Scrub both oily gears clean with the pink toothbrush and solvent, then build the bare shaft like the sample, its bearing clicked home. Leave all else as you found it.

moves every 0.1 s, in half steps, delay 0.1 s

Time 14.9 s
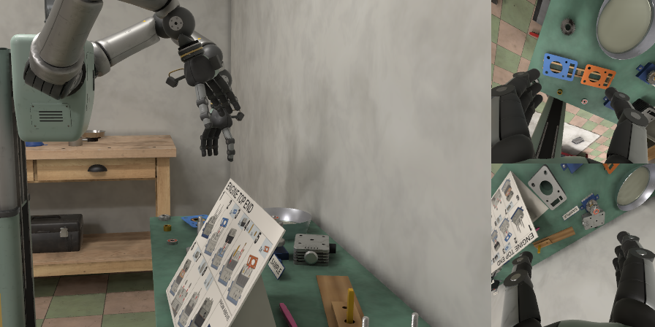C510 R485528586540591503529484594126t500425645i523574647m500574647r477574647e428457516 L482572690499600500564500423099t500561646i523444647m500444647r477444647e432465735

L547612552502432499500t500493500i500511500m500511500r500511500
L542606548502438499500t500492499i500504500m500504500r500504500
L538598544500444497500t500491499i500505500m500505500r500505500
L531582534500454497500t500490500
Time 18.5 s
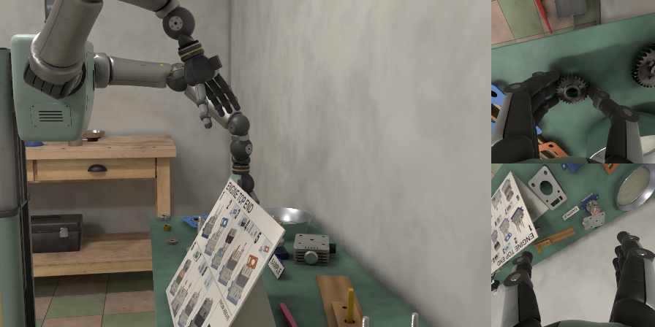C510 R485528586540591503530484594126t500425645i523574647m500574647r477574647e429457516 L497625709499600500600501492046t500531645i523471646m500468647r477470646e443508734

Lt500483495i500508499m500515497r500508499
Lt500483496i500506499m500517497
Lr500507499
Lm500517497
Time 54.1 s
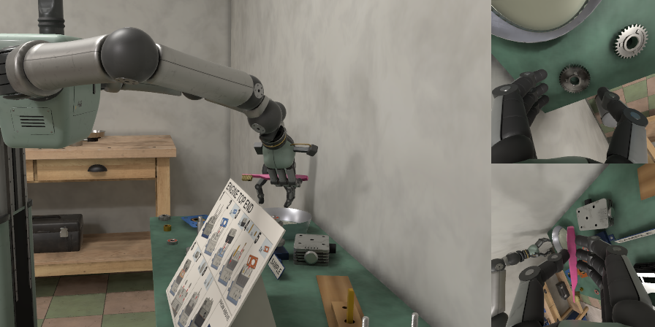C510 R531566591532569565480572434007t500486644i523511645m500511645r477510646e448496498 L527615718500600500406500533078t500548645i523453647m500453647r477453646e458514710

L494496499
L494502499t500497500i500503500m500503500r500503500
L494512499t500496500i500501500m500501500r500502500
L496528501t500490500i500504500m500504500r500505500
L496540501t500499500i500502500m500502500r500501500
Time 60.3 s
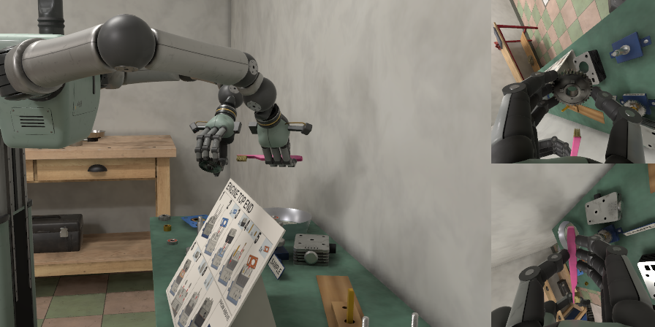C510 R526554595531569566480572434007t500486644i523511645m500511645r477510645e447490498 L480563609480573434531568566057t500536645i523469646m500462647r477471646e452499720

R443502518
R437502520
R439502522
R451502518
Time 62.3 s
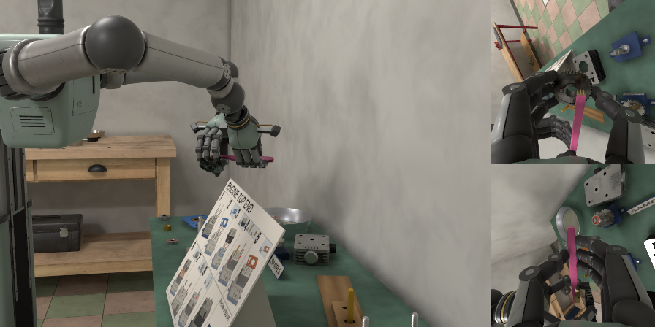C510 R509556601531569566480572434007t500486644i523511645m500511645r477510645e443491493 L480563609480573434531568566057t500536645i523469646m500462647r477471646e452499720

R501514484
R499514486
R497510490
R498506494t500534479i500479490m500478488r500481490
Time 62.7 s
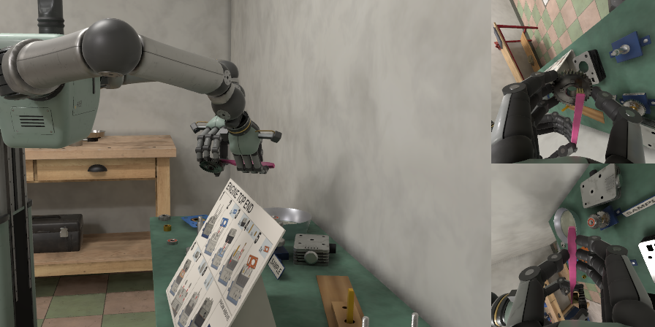C510 R510559598531569566479572434007t500486644i523512646m500511645r477509645e442492492 L480563609480573434531568566057t500536645i523469646m500462647r477471646e452499720

hold
hold
R497498500
R496498501
R488498504
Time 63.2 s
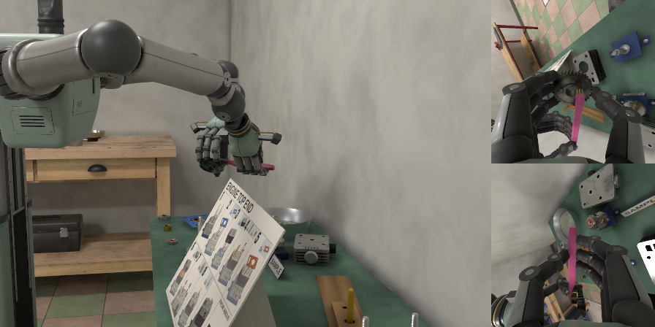C510 R510560597531569566479572434007t500486644i523512646m500511645r477509645e442493491 L480563609480573434531568566057t500536645i523469646m500462647r477471646e452499720

R484498505
R502496499 L500496503500500500500
R517496492
R494500502
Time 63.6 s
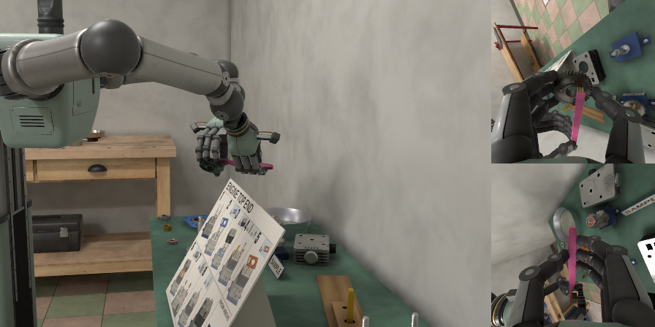C510 R510559598531569566479572434007t500486644i523512646m500511645r477509645e442493491 L480563609480573434531568566057t500536645i523469646m500462647r477471646e452499720

R464500512 Li500509497m500518497
R487498502
R524496489i500478489r500482491
R508498497 L498496501
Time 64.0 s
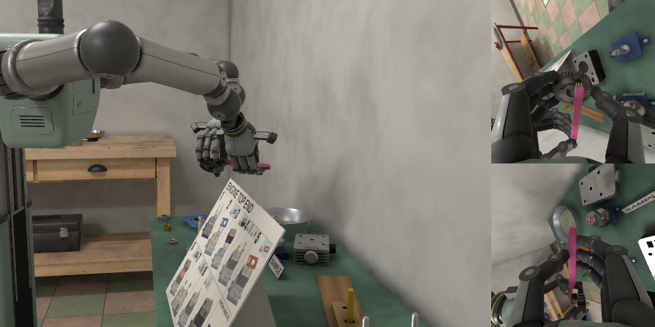C510 R508559598531569566479572434007t500486644i523512646m500511645r477509645e442493491 L480563609480573434531568566057t500536645i523469646m500462647r477471646e452499720

R471500512
R488500504e501496502
R523496487e506494508
R506496495
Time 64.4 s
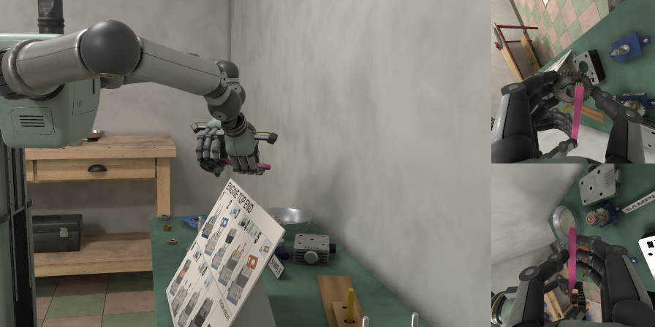C510 R509559598531569566479572434007t500486644i523512646m500511645r477509645e442493491 L480563609480573434531568566057t500536645i523469645m500462647r477471646e452499720

R470502510
R490500503
R523498490
R506498498
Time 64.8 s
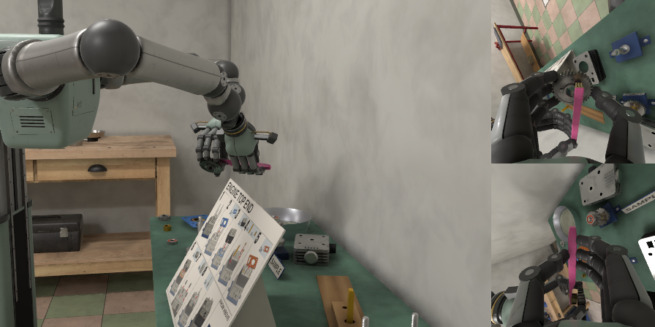C510 R509559598531569566479572434007t500486644i523512646m500511645r477509645e442493491 L480563609480573434531568566057t500536645i523469645m500462647r477471646e452500720

R470500510r500483492
R490498503
R524496489
R506498495
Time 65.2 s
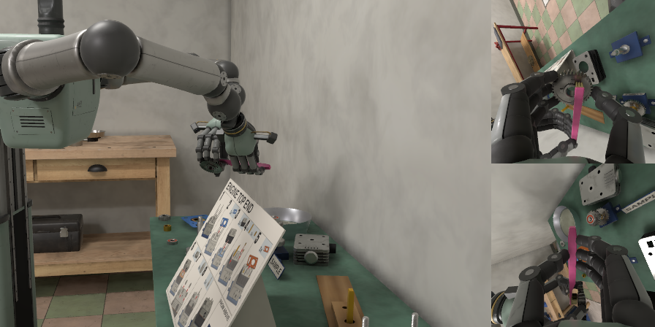C510 R508559598531569566479572434007t500486644i523512646m500511645r477509645e442493491 L480563609480573434531568566057t500536645i523469645m500462647r477471646e452500720

R470502510
R490500503e501496502
R524496489
R508496497
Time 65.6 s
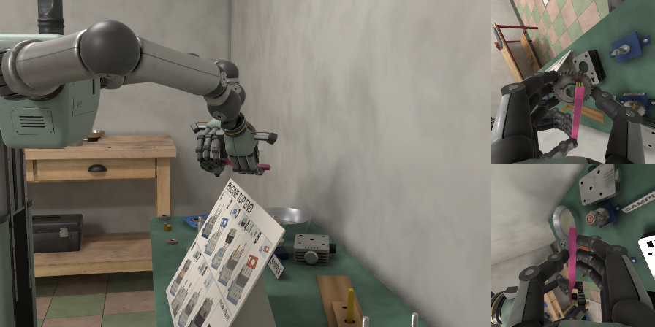C510 R508559598531569566479572434007t500486644i523512646m500511645r477509645e442493491 L480563609480573434531568566057t500536645i523469645m500462647r477471646e452500720

R470502510
R490500503
R524496489
R506498495
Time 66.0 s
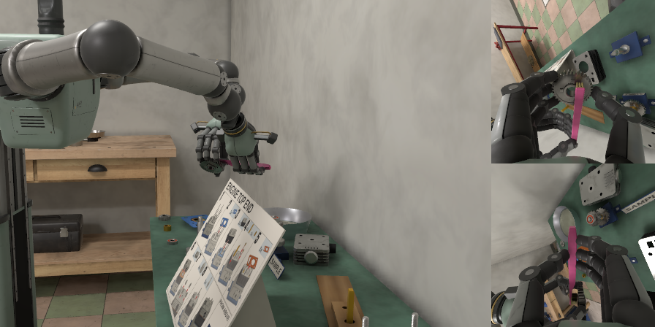C510 R509559598531569566479572434007t500486644i523512646m500511645r477509645e442493491 L480563609480573434531568566057t500536645i523469645m500462647r477471646e452500720

R470500510
R488498504
R523496490
R508498497
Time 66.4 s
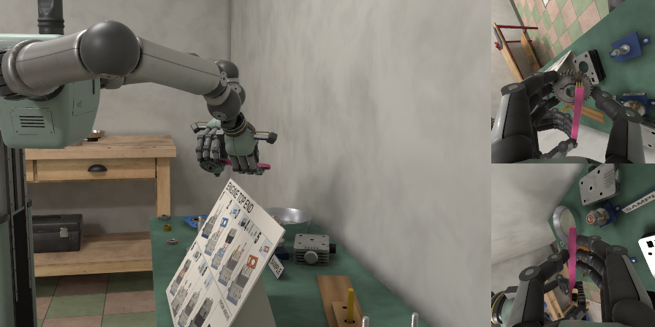C510 R508559598531569566479572434007t500486644i523512646m500511645r477509645e442493491 L480563609480573434531568566057t500536645i523469645m500462647r477471646e452500720

R473502511i500477488e499496498
R490500503
R523496490
R505498496
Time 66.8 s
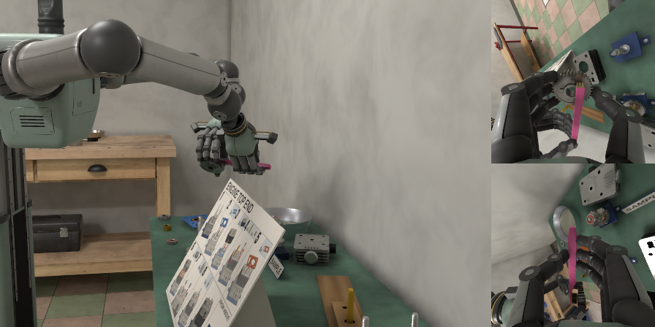C510 R509559598531569566479572434007t500486644i523512646m500511645r477509645e442493491 L480563609480573434531568566057t500536645i523469645m500462647r477471646e452499720

R470500510
R490498503
R524496489
R506498495
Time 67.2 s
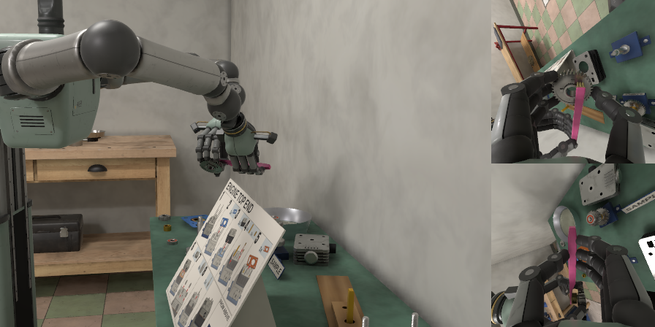C510 R508559598531569566479572434007t500486644i523512646m500511645r477509645e442493491 L480563609480573434531568566057t500536645i523469645m500462647r477471646e452499720

R470502510
R490500503
R524496489r500484493
R506498495e504494505
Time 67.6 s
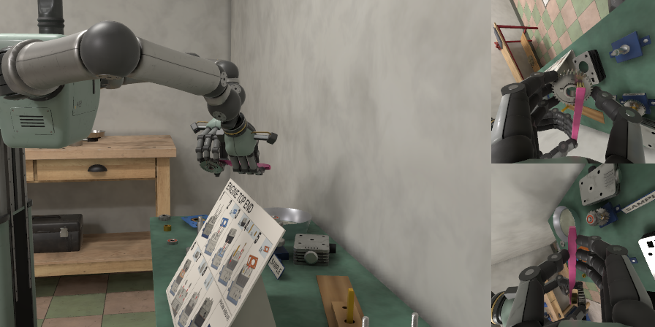C510 R508559598531569566479572434007t500486644i523512646m500511645r477509645e442493491 L480563609480573434531568566057t500536645i523469645m500462647r477471646e452499720

R470500510
R488498504
R524496489
R506498495
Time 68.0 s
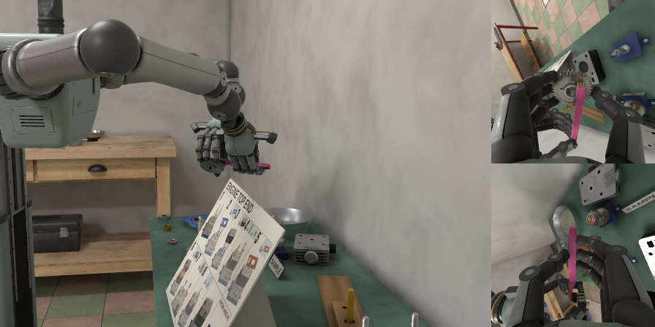C510 R508559598531569566479572434007t500486644i523512646m500511645r477509645e442493491 L480563609480573434531568566057t500536645i523469645m500462647r477471646e452499720

R470502510
R488500504
R524496489
R508498497
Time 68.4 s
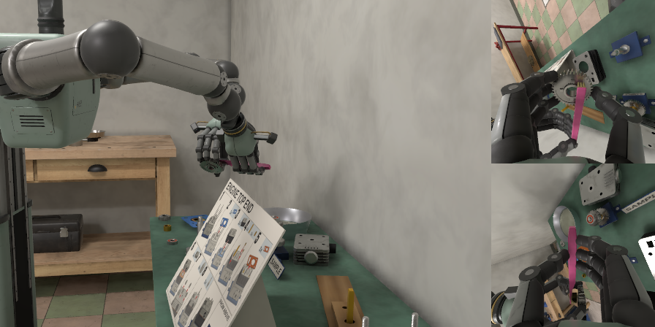C510 R508559598531569566479572434007t500486644i523512646m500511645r477509645e442493491 L480563609480573434531568566057t500536645i523469645m500462647r477471646e452499720

R473500511 Li500508499r500505498
R490498503
R523496487
R505498496e504496505
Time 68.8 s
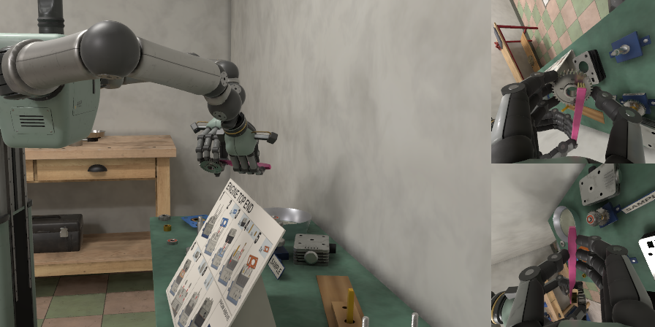C510 R509559598531569566479572434007t500486644i523512646m500511645r477509646e442493491 L480563609480573434531568566057t500536645i523469646m500462647r477471646e452499720

R471502512e498496497
R490500503e501498502
R524496489
R506498495
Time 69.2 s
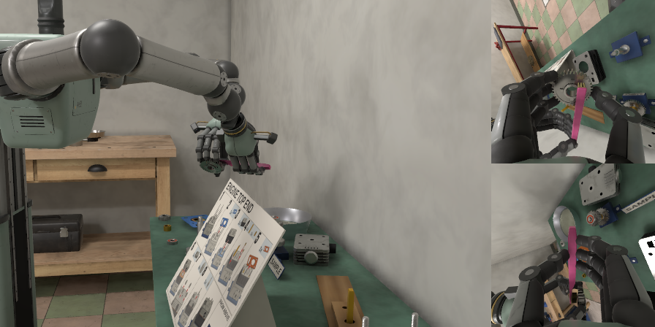C510 R508559598531569566479572434007t500486644i523512646m500511645r477509646e442493491 L480563609480573434531568566057t500536645i523469646m500462647r477471645e452500720

R470502510
R490500503
R524496489
R505498496
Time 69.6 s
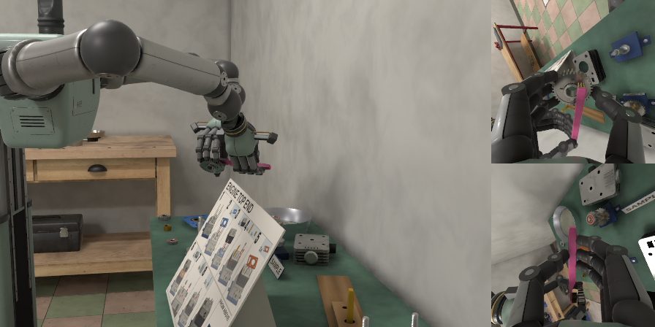C510 R508559598531569566479572434007t500486644i523512646m500511645r477509646e442493491 L480563609480573434531568566057t500536645i523469646m500462647r477471645e452499720

R470500510
R490498503
R524496489
R508498497
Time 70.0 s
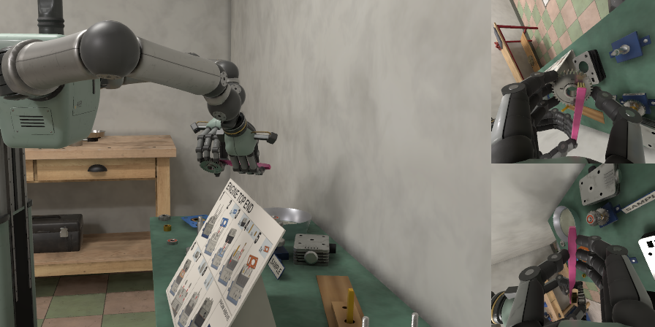C510 R508559598531569566479572434007t500486644i523512646m500511645r477509646e442493491 L480563609480573434531568566057t500536645i523469646m500462647r477471645e452499720

R471502512e499496498
R488500504
R526494488
R520498490
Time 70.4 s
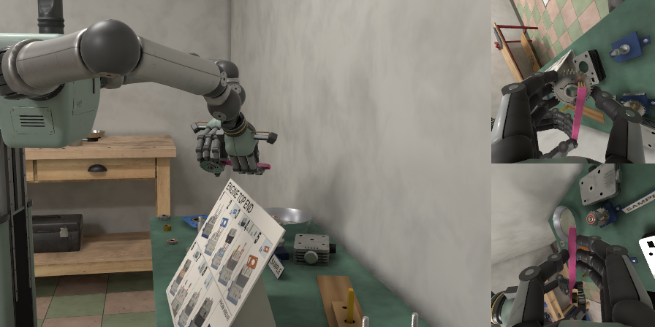C510 R508559598531569566479572434007t500486644i523512646m500511645r477509646e442493491 L480563609480573434531568566057t500536645i523469646m500462647r477471645e452499720

R491500502
R482500506
hold
hold
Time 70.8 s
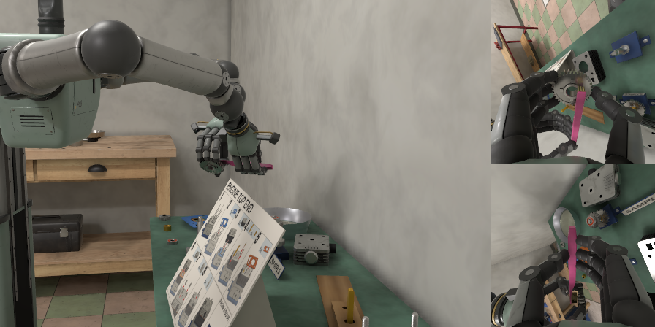C510 R509560598531569566479572434007t500486644i523512646m500511645r477509646e442493491 L480563609480573434531568566057t500536645i523469646m500462647r477471645e452499720

hold
R491500502
R488500504
R506498495
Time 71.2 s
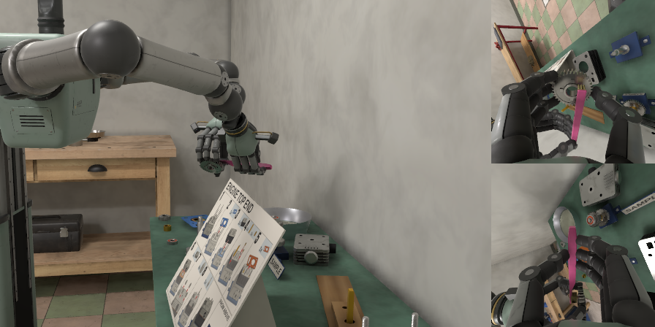C510 R508560598531569566479572434007t500486644i523512646m500511645r477509646e442493491 L480563609480573434531568566057t500536645i523469646m500462647r477471645e452499720

R524496489
R497498500
R467500513
R488498504i500476488m500479489
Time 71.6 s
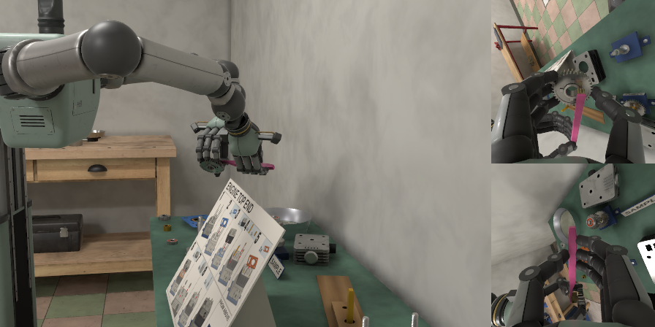C510 R508560598531569566479572434007t500486644i523512646m500511645r477509646e442493491 L480563609480573434531568566057t500536645i523469646m500462647r477471645e452499720

R524496489
R506498495
R470502510e498498497
R490500503e500494500
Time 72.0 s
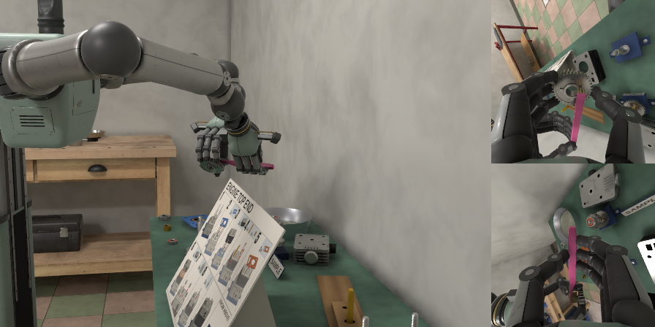C510 R508560598531569566479572434007t500486644i523512646m500511645r477509646e442493491 L480563609480573434531568566057t500536645i523469646m500462647r477471645e452499720

R526496488
R521498491
R491500504
R480500507
